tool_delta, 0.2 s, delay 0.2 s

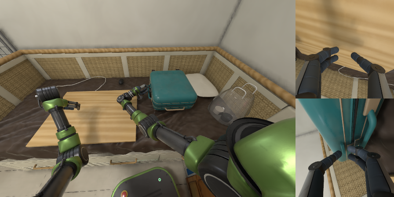R -9 571 672, 73 27 63, -32 95 -2, 14, tips 0 -16 145, 12 15 147, -12 15 146. L -524 561 442, 18 90 40, -97 22 -8, 30, tips 0 24 145, 12 -23 146, -12 -23 146. Base. Head -18 46. Camera 701, 0 72 69, 100 0 0

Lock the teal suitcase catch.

R498499497497498495536t500478500i500521500m500521500 L500500500500500500501t500501500i500500500m500500500 B500500500
